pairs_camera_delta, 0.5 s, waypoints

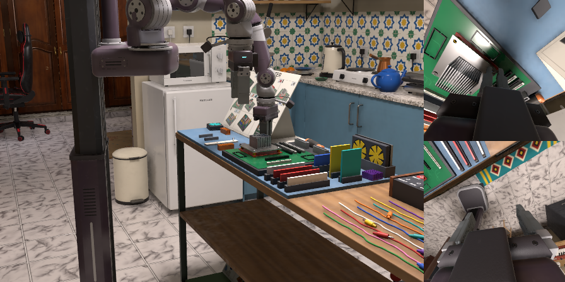R 75 -119 1401, 1 97 24, 13 23 -96, 94. L 195 -8 1898, 1 97 24, 56 -20 80, 13. Base. Camera 512, -1 -97 -24

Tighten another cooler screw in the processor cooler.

R: position x=+0 y=+0 z=+0 rotation rx=+0.0 ry=+0.0 rz=-0.1 | L: position x=-1 y=+0 z=+0 rotation rx=-0.2 ry=-6.0 rz=-1.8 grip=-13 | base forward=+0 left=+0 turn_left=+0.0
